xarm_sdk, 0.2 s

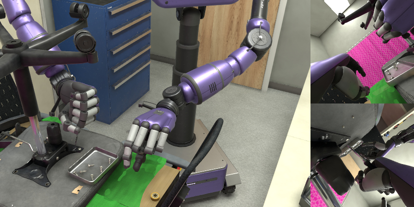R 629 -696 933, 87 -43 23, 48 86 -18, 0, tips 61 113 179, 36 73 110, 9 74 109, -17 66 103, -39 65 96. L 744 -486 793, 53 -46 -71, -55 46 -70, 25, tips 26 -46 218, 37 -119 220, 3 -76 130, -18 -70 116, -37 -69 104. Camera 1647 -705 1605, -81 26 -52, 29 96 2
right.set_servo_cartesian([628.7, -695.7, 932.7, -38.7, 72.9, -66.4])
right.set_gripper_position(0)
right.move_thumb(61.1, 113.1, 178.6)
right.move_index(36.4, 72.7, 110.0)
right.move_middle(9.4, 74.4, 109.3)
right.move_ring(-17.3, 66.0, 102.8)
right.move_little(-38.5, 65.1, 95.6)
left.set_servo_cartesian([743.6, -486.0, 792.9, -135.3, -0.4, -130.3])
left.set_gripper_position(127)
left.move_thumb(26.2, -46.1, 218.1)
left.move_index(37.1, -118.6, 219.6)
left.move_middle(2.8, -76.0, 129.7)
left.move_ring(-17.7, -70.4, 115.9)
left.move_little(-37.1, -68.5, 104.4)

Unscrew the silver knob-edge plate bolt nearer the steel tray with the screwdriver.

right.set_servo_cartesian([626.2, -686.9, 938.3, -33.6, 75.0, -59.9])
right.move_thumb(60.6, 114.6, 178.0)
right.move_index(36.4, 73.7, 112.0)
right.move_middle(9.4, 72.4, 111.3)
right.move_ring(-17.3, 66.0, 101.8)
right.move_little(-37.9, 66.0, 95.0)
left.set_servo_cartesian([723.2, -495.8, 794.5, -134.5, -8.1, -131.3])
left.set_gripper_position(126)
left.move_thumb(26.3, -46.2, 218.1)
left.move_index(35.6, -118.2, 219.4)
left.move_middle(2.8, -76.3, 130.0)
left.move_ring(-16.9, -70.3, 115.9)
left.move_little(-36.4, -68.5, 104.2)
